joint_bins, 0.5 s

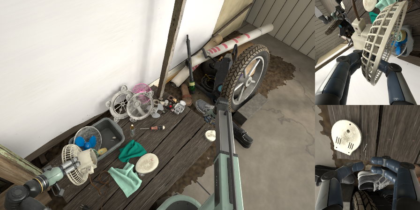R joints 56 79 252 0 -79 -64, 424 -716 160, 1 0 -100, 99 15 1, 13, tips 0 -16 129, 12 14 130, -12 14 130. L joints 13 97 158 56 -95 -119, 652 103 463, 18 -81 -56, 45 57 -68, 0, tips 0 8 144, 12 -5 146, -12 -6 146. Torso joints 19. Camera 250 83 1340, 36 -43 -82, -68 -72 8

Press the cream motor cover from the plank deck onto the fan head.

128 128 128 128 128 128 139 128 101 143 128 157 143 128 157 143 128 128 128 128 128 128 0 128 128 128 128 128 128 128 128 128 128
